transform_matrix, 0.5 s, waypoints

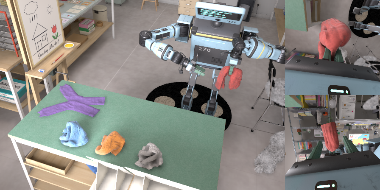R 441 -14 1001, 1 94 -33, -98 -7 -20, 67. L 445 163 1047, 1 1 -100, -100 7 -1, 10. Base. Camera 2048 42 2019, -75 -23 -63, -32 95 4
right matrix: 0.214 -0.977 0.005 0.441 -0.328 -0.067 0.942 -0.014 -0.920 -0.204 -0.334 1.001; gripper: 0.067
left matrix: -0.065 -0.998 0.012 0.445 -0.998 0.065 0.006 0.163 -0.006 -0.011 -1.000 1.047; gripper: 0.010
base: 0.000 0.000 0.000

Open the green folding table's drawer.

right matrix: -0.509 -0.776 0.373 0.518 0.101 0.376 0.921 0.024 -0.855 0.506 -0.113 1.012
left matrix: -0.065 -0.998 0.011 0.445 -0.998 0.065 0.005 0.163 -0.006 -0.011 -1.000 1.048; gripper: 0.005
